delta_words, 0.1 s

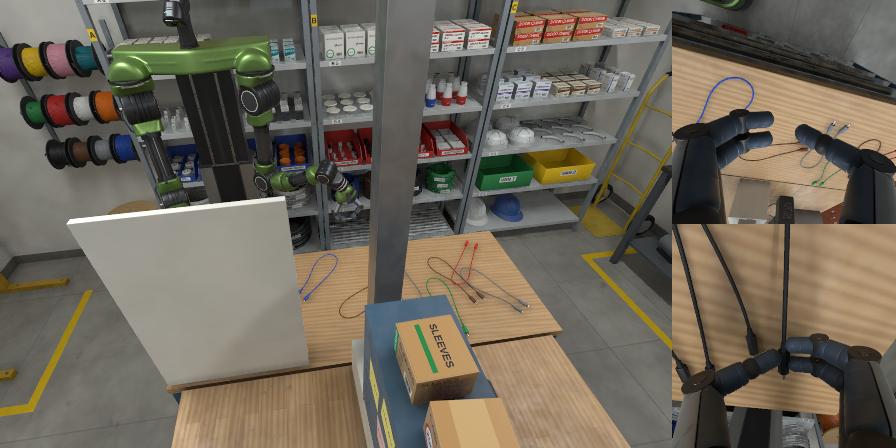R -464 1075 968, -5 100 3, -90 -3 -44, 5, tips 0 -11 127, 12 10 129, -12 11 130. L 19 955 1219, 7 97 -21, 95 0 30, 21, tips 0 20 129, 12 -18 131, -12 -18 131. Base. Camera 1113, -2 63 78, 100 3 0

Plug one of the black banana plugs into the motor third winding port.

R left 3 up 25 near 10 tipnear 13 ccw 15 tipright 1 close 5t500509495i500493496m500491496 L right 0 tipaway 0 open 1t500500500i500500500m500500500 B500500500
